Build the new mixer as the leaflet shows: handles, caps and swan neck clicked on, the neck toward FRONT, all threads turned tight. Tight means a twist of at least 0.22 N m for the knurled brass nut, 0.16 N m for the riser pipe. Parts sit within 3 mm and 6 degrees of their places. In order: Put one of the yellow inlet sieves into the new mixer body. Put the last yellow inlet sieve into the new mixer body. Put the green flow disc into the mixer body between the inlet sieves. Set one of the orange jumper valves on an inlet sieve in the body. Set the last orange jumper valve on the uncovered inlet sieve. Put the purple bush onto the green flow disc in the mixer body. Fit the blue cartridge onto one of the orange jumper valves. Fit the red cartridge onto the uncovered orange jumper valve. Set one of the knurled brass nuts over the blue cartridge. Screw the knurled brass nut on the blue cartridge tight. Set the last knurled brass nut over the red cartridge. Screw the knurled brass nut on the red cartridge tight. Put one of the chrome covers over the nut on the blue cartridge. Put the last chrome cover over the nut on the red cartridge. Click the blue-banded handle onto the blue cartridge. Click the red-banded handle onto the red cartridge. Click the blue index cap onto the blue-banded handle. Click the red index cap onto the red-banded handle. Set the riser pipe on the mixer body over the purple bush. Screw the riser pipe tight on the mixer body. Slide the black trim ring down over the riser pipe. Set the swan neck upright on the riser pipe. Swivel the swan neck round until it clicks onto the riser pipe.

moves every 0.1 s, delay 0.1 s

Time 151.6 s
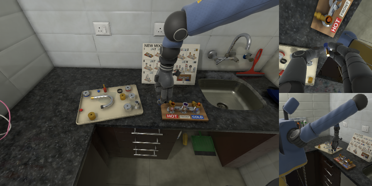C543 R533611364498600494534495406008t500485676i515516677m485515678e628476340 E494544

R564491505e553511462
R565491505499500499500e550513461
R564491505e546514460
R561491505e540515462
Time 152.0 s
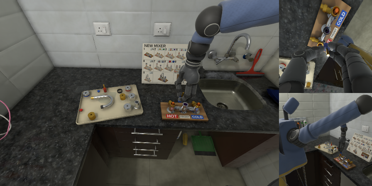C543 R560608367497600493535494406008t500485676i515516677m485515678e651482322 E494544

R556492504499500498500
R546497504e531527478
R534503503e525529486
R520508502
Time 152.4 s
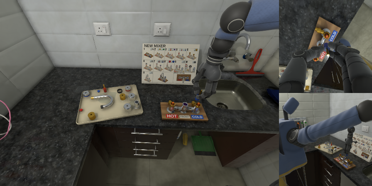C543 R579607369497600492535493406008t500485676i515516677m485515678e662489313 E494544

R508510501
R501507500
R500504499
R500501499
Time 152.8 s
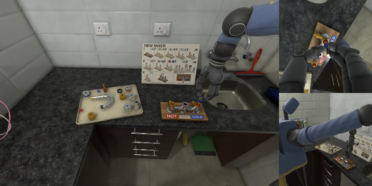C543 R583611369498600492535493406008t500485676i515516677m485515678e666495311 E494544

hold
hold
hold
hold
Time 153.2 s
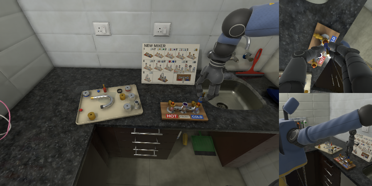C543 R583611369498600492535493406008t500485676i515516677m485515678e665495311 E494544

hold
R498498499
R497498499
hold
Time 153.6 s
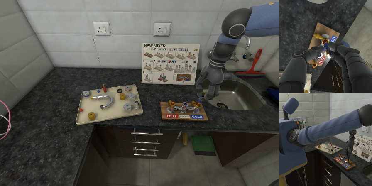C543 R583611369498600492534493406008t500485676i515516677m485515678e665495312 E494544

hold
hold
hold
hold
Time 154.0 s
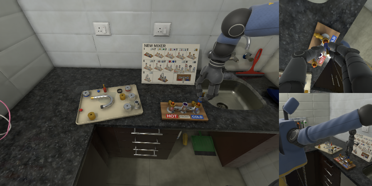C543 R582611369498600492534493406008t500485676i515516677m485515678e665495312 E494544

hold
R500503499
R500507500
R500509500
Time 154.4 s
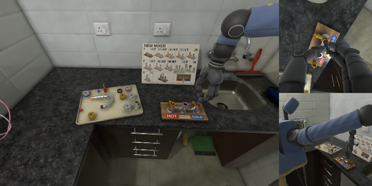C543 R583613369498600492534493406008t500485676i515516677m485515678e665495312 E494544

R500507499t500510496i500490496m500489495
R499506498
R499505498
hold
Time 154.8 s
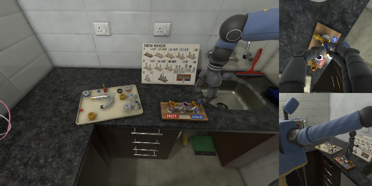C543 R583617369498600492535493406008t500485676i515516677m485514677e665497313 E494544

hold
hold
R499504499t500519491i500484493m500484493
R499509499t500530483i500476488m500475488e504511502
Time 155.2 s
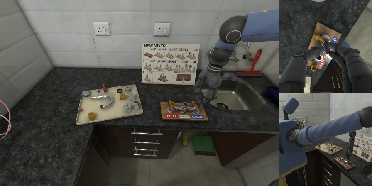C543 R583618369498600492535493406007t500485676i515516677m485514677e665498314 E494544

R499510499t500531482i500475488m500474487e505517503
R499509499e506517502
R499509499
R499511498t500530484
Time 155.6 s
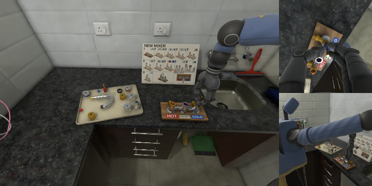C543 R583621370498600492534493406005t500486675i515514676m485514677e666502315 E494544

R499512499
R500514498
R500514498t500531483i500477490m500475489
R500513498
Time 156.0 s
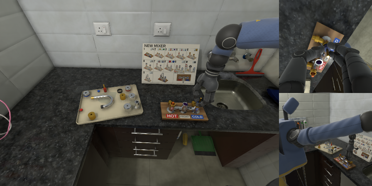C543 R583624370498600491534493406004t500487675i515513675m485513676e667504317 E494544

hold
R500511499
hold
hold
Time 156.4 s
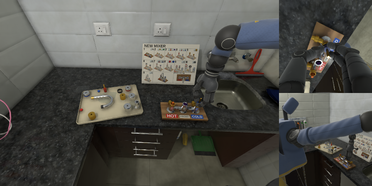C543 R583624370498600491534492406004t500487675i515513675m485513676e667504318 E494544

R500508499
R500504499
R500501499
R500498499t500524488i500483494m500481493
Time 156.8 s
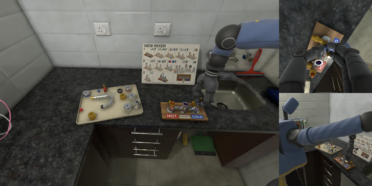C543 R583624370498600491534492406004t500487675i515514675m485514676e667504317 E494544

R499498499t500508497i500494498m500493498
Rt500499500i500500499m500500499
R499499499t500498499i500501499m500501499
Rt500497499i500502499m500502499
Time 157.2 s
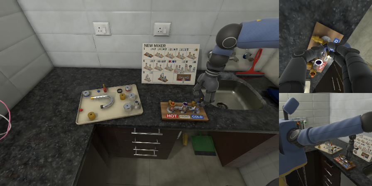C543 R583624369498600491534493406009t500484676i515515676m485516677e667504316 E494544

Ri500502500
Ri500502500m500501500
hold
R499497499
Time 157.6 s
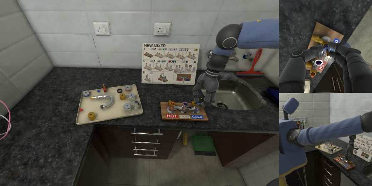C543 R583624369498600492534493406012t500482675i515517675m485518676e667504316 E494544

R499493499i500501500
R499486499
R499474499e501491493
R498465499t500498501i500500501e500486491
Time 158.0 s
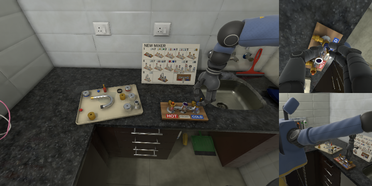C543 R583620369498600492535493406013t500482675i515518675m485518677e667503315 E494544

R495460500500501500500t500497502i500501502m500502501e498484492
R489461502500503500500t500495501i500503502m500504501e493484498
R478472506499506499500t500496501i500503501e487483510
R466487510499509499500i500503501m500503501e478484523
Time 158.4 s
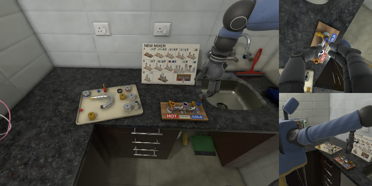C543 R580604370498600493531494405019t500479676i515520677m485520677e666496312 E494544

R453498515500512499500t500498501e469485534
R444503517500514499500e463488540
R439504517500516500500t500499500e459491542
R437505517500517500500e457494542
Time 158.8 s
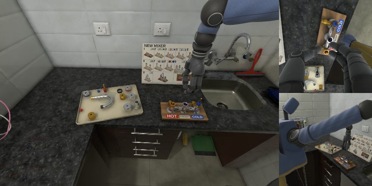C543 R556604377499600492510492401023t500476677i515522678m485522678e646487331 E494544

R438505518501516500500e455497540
R438505518501516500500e454500538
R438505519501517500500e453502537
R437505519501517500500e450504536
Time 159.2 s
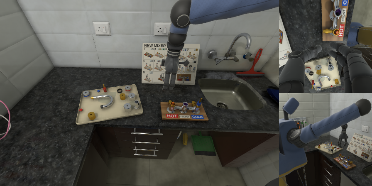C543 R530606385499600493485493401023t500476677i515522678m485522678e624484348 E494544

R437505519501517500500e451506533
R438505518502517500500e450508530
R438505518502516500500e449509528
R437505518501516500500e447510526
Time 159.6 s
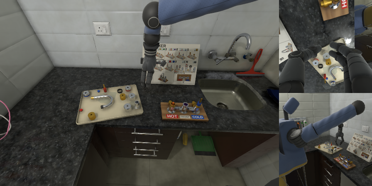C543 R506609392499600494464494407023t500476677i515522678m485522678e606485358 E494544

R437505519501517500500e445511523
R437505519502517500500e445513521
R439505519502517500500e444514518
R439505519502516499500
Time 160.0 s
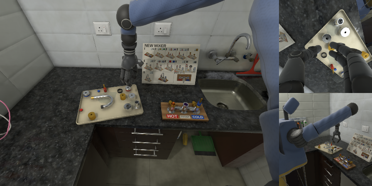C543 R476612401499600496439496421023t500476677i515522678m485522678e575490369 E494544

R438505519502516499500
R439505519503517500500
R440505518503516500500e441516507
R445505517502515499500e441515503
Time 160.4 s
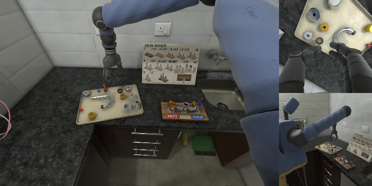C543 R450615409499600498422498438023t500476677i515522678m485522678e548497373 E494544

R456507514502512499500e452515501
R468511510502509500500
R483513506502505500500
R493512502
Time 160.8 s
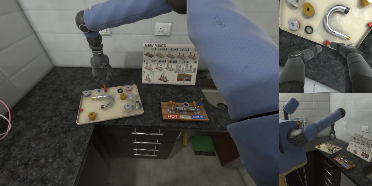C543 R436618413500600499414500449023t500476677i515522678m485522678e534501373 E494544

R498508500
R500505500
R500502499
hold
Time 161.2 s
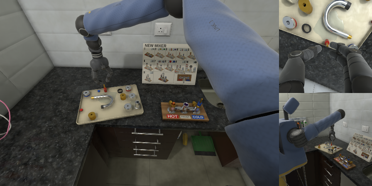C543 R435622414500600500414500449023t500476677i515522678m485522678e531504373 E494544

hold
hold
hold
hold
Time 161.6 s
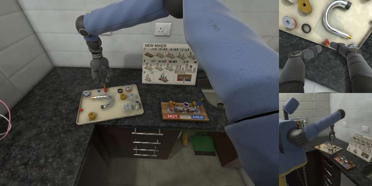C543 R435622414500600500414500449023t500476677i515522678m485522678e532504373 E494544

R500499499500501500500
hold
R500499498500500500500
R499499498
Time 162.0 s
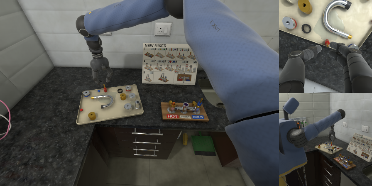C543 R435622414500600500414500450023t500476677i515522678m485522678e532504373 E494544

hold
hold
hold
hold
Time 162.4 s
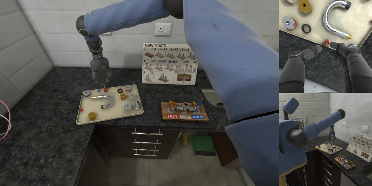C543 R435622414500600500414500449023t500476677i515522678m485522678e532504373 E494544

hold
R498503498
R497508497
R498515498
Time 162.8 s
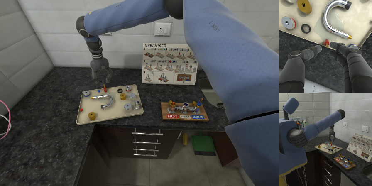C543 R435624414500600500414500449023t500476677i515522678m485522678e532506374 E494544

R499520499
R499522499
R499521499
R499515498e497510502
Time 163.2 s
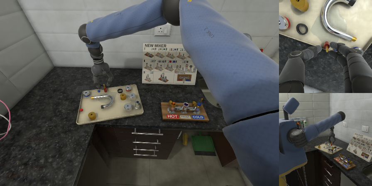C543 R435634414500600500414500449023t500476677i515522678m485522678e531512375 E494544

R499510498
hold
hold
Rt500504500i500496500m500496500
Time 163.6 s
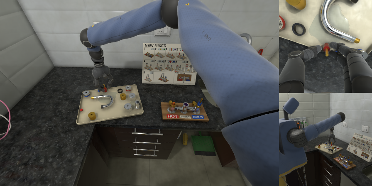C543 R435636413500600500414500449023t500476677i515522678m485522678e530513376 E494544

Rt500505500i500495500m500495500
Rt500505500i500495500m500495500
Rt500505500i500495500m500495500
Rt500505500i500495500m500495500
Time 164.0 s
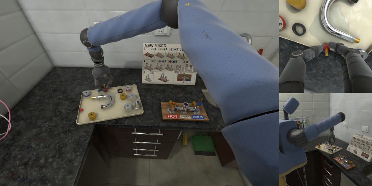C543 R435636413500600500414500449013t500481677i515517678m485517678e530513376 E494544

Rt500502500i500495500m500495500
Rt500503499i500498499m500498499
Rt500508496i500495497m500494497
Rt500513494i500492496m500491496
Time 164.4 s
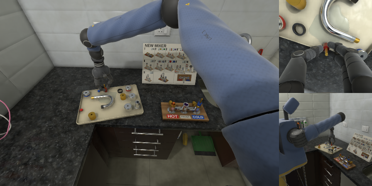C543 R435636413500600500414500449011t500482677i515515678m485515679e530513376 E494544

Rt500514494i500490496m500490496
R499499499
Rt500512495m500490496
hold
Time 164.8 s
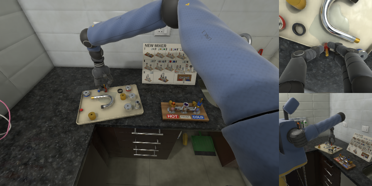C543 R435636413500600500414500449008t500484676i515514678m485515678e530513376 E494544

hold
R500493499
R503488498
R512484493
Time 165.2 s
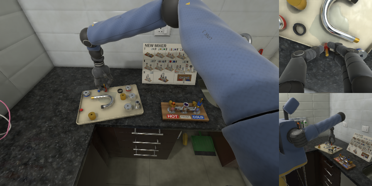C543 R435634413500600500414500449008t500484676i515514678m485515678e531511375 E494544

R523483488
R537483484500501501500
R548485480e552487500
R555486476499502500500e557486497
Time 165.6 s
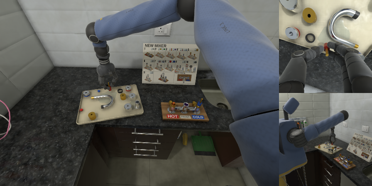C543 R448628408499600501413500450008t500484676i515514678m485515678e543507376 E494544

R557486475e559488495
R558485474499502500500e560489492
R558485474
R559485474499502499500
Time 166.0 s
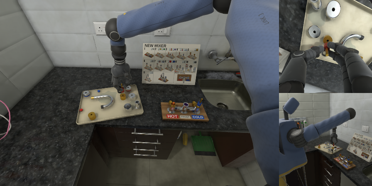C543 R472622398498600501412499452008t500484676i515514678m485515678e569500374 E494544

R559486475499502499500e559492483
R558485475e559491480
R558485474499501499500e559493477
R559485475499502499500e559496474
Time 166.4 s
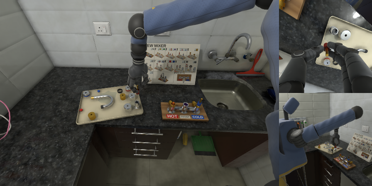C543 R498617388498600501411499454008t500484676i515514678m485515678e596496367 E494544

R559486474499502499500e560497470
R559485475499502500500e560498466
R558485475e558500463
R555486476499502499500e554503463
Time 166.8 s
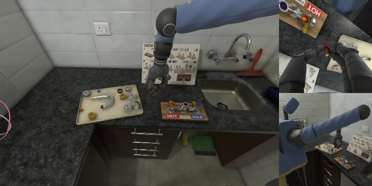C543 R527610377497600501410498457008t500484676i515514678m485515678e629494350 E494544

R550488478e548503463
R541493482499501499500e535494466
R530499486499501499500e524493474
R517506491e514500487
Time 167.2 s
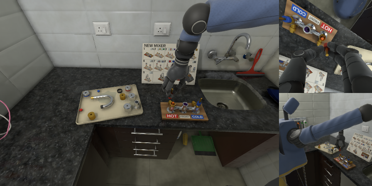C543 R545608370497600501409498459008t500484676i515514678m485515678e645493336 E494544

R507510496
R502509499
R500505499
hold
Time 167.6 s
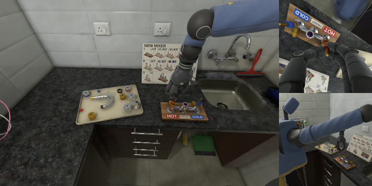C543 R547612369498600500409498459008t500484676i515514678m485515678e646494335 E494544

hold
hold
hold
hold
